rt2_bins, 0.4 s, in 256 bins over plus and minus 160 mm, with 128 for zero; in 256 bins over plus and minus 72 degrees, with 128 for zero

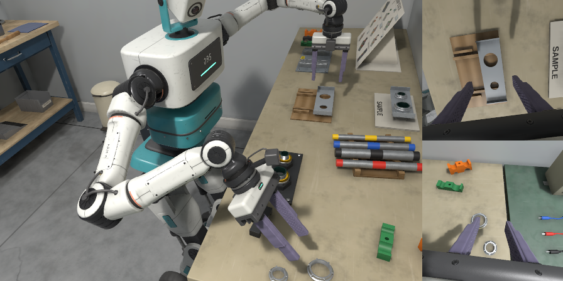R 539 -400 983, 63 -1 -78, -2 -100 0, 55. L 441 388 976, 0 0 -100, 99 14 0, 86. Base. Camera 637 -857 1584, -42 70 -58, 89 45 -10

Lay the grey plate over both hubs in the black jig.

0 128 128 128 128 128 128 145 128 128 83 128 128 128 83 128 128 128
